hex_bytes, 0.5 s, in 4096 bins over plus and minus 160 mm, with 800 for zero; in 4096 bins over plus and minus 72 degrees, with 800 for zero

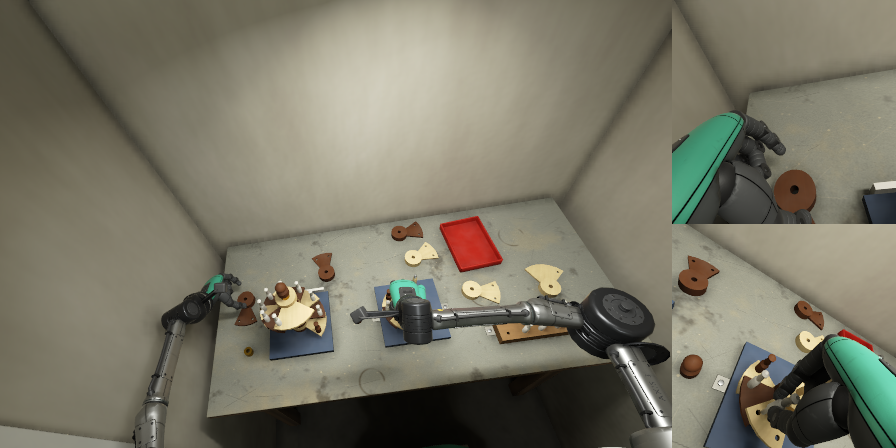R 55 764 319, -5 100 -1, 6 2 100, 0, tips 15 35 124, 16 56 126, 6 45 63, -10 42 56, -22 42 51. L -377 834 420, 39 91 15, 36 0 -93, 41, tips 15 -8 124, 15 -85 125, 6 -43 74, -10 -40 66, -21 -39 59. Base. Camera 1741, -9 79 61, 99 12 0

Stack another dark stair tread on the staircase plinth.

80E80689D7DF7E97FFFFF80080080080080080080080080080080080080080080078C80592B800800800931800800800800800800800800800800800800800800800800800800
